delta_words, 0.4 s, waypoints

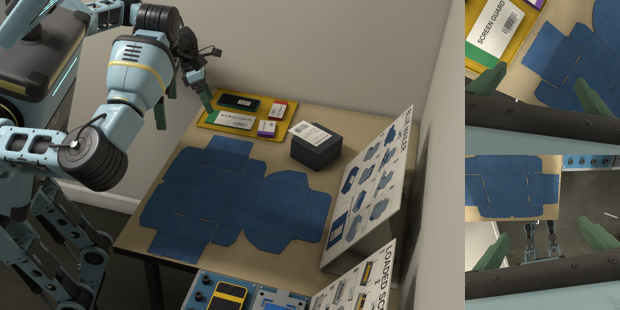R -149 717 1034, 0 100 0, -11 0 -99, 110. L -76 987 1456, 38 90 -21, 4 -24 -97, 110. Base. Camera 1131, 0 64 77, 100 0 0

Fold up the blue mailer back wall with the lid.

R right 0 L left 6 down 28 near 82 tipaway 13 cw 19 tipright 8 B500500500
